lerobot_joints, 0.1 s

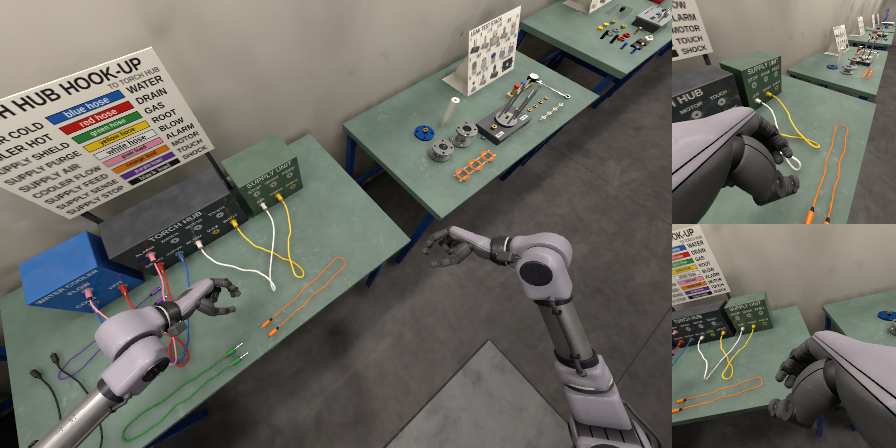R joints -1 43 123 77 -74 28, 420 -242 278, -28 64 -72, 95 27 -14, 23, tips 15 28 124, 22 66 125, 5 66 125, -11 40 66, -27 38 59. L joints -38 55 136 44 -41 48, 324 274 204, -9 -54 -83, -99 0 11, 23, tips 15 -28 124, 22 -66 126, 5 -66 125, -11 -40 66, -27 -37 59. Torso joints 631. Base. Head 0 64. Camera 222 0 873, 44 0 -90, 0 -100 0
{"right_j1.pos": -0.6, "right_j2.pos": 42.5, "right_j3.pos": 122.8, "right_j4.pos": 76.8, "right_j5.pos": -73.7, "right_j6.pos": 27.7, "right_grip.pos": 24, "right_thumb_x.pos": 15.2, "right_thumb_y.pos": 28.2, "right_thumb_z.pos": 124.4, "right_index_x.pos": 22.2, "right_index_y.pos": 66.0, "right_index_z.pos": 125.4, "right_middle_x.pos": 5.0, "right_middle_y.pos": 65.9, "right_middle_z.pos": 125.3, "right_ring_x.pos": -11.3, "right_ring_y.pos": 40.4, "right_ring_z.pos": 65.9, "right_little_x.pos": -27.1, "right_little_y.pos": 37.9, "right_little_z.pos": 59.3, "left_j1.pos": -38.2, "left_j2.pos": 55.0, "left_j3.pos": 135.7, "left_j4.pos": 43.6, "left_j5.pos": -40.8, "left_j6.pos": 47.6, "left_grip.pos": 24, "left_thumb_x.pos": 15.1, "left_thumb_y.pos": -27.6, "left_thumb_z.pos": 124.3, "left_index_x.pos": 22.1, "left_index_y.pos": -65.7, "left_index_z.pos": 125.7, "left_middle_x.pos": 5.0, "left_middle_y.pos": -65.9, "left_middle_z.pos": 125.1, "left_ring_x.pos": -11.3, "left_ring_y.pos": -40.0, "left_ring_z.pos": 66.0, "left_little_x.pos": -27.0, "left_little_y.pos": -37.4, "left_little_z.pos": 59.2, "t1.pos": 631.3, "forward.pos": 0.0, "left.pos": 0.0, "turn_left.pos": 0.0, "pan.pos": 0.0, "tilt.pos": 63.9}

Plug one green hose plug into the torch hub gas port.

{"right_j1.pos": -0.7, "right_j2.pos": 42.6, "right_j3.pos": 122.9, "right_j4.pos": 76.8, "right_j5.pos": -73.7, "right_j6.pos": 27.8, "right_grip.pos": 24, "right_thumb_x.pos": 15.1, "right_thumb_y.pos": 27.5, "right_thumb_z.pos": 124.4, "right_index_x.pos": 22.7, "right_index_y.pos": 66.4, "right_index_z.pos": 125.2, "right_middle_x.pos": 5.0, "right_middle_y.pos": 66.3, "right_middle_z.pos": 125.5, "right_ring_x.pos": -11.5, "right_ring_y.pos": 40.4, "right_ring_z.pos": 66.0, "right_little_x.pos": -27.4, "right_little_y.pos": 37.8, "right_little_z.pos": 59.4, "left_j1.pos": -45.2, "left_j2.pos": 41.9, "left_j3.pos": 136.9, "left_j4.pos": 23.7, "left_j5.pos": -43.5, "left_j6.pos": 50.6, "left_grip.pos": 24, "left_thumb_x.pos": 15.2, "left_thumb_y.pos": -27.6, "left_thumb_z.pos": 124.3, "left_index_x.pos": 21.9, "left_index_y.pos": -65.7, "left_index_z.pos": 125.7, "left_middle_x.pos": 5.0, "left_middle_y.pos": -66.3, "left_middle_z.pos": 125.1, "left_ring_x.pos": -11.5, "left_ring_y.pos": -39.6, "left_ring_z.pos": 65.3, "left_little_x.pos": -27.4, "left_little_y.pos": -37.6, "left_little_z.pos": 58.5, "t1.pos": 631.3, "forward.pos": 0.0, "left.pos": 0.1, "turn_left.pos": 0.0, "pan.pos": 0.1, "tilt.pos": 63.9}
